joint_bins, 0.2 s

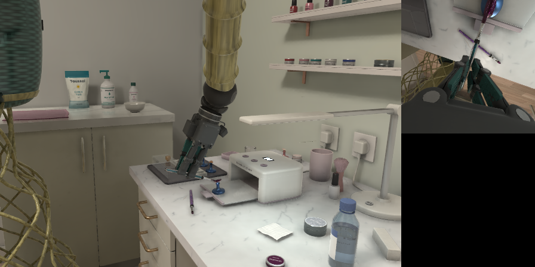R joints 107 54 31 115 109 48 45, 511 -315 99, -32 19 -93, -12 -98 -16, 9. Torso joints 797. Camera 126 -1118 394, 46 86 -22, 88 -47 1

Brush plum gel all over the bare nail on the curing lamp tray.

130 129 128 128 129 131 126 0 128
